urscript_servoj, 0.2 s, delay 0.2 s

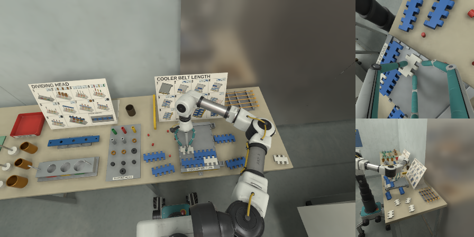R joints 80 36 -85 92 -82 101 -123, 421 -92 42, -37 -1 -93, 93 1 -37, 46, tips 0 -30 200, 25 15 199, -25 15 199. Torso joints 367. Base. Head -6 60. Camera 69 -14 995, 49 -5 -87, -10 -99 0
servoj([1.3896, 0.6208, -1.4816, 1.6069, -1.4316, 1.7601, -2.1418])
rq_move(188)
set_thumb([0.000, -0.030, 0.200])
set_index([0.025, 0.015, 0.199])
set_middle([-0.025, 0.015, 0.199])
set_torso([0.367])
set_base([0.000, 0.000, 0.0000])
set_head([-0.1003, 1.0504])

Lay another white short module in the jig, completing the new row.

servoj([1.3839, 0.6309, -1.4814, 1.6477, -1.4301, 1.7562, -2.1131])
rq_move(187)
set_index([0.026, 0.015, 0.199])
set_middle([-0.026, 0.015, 0.199])
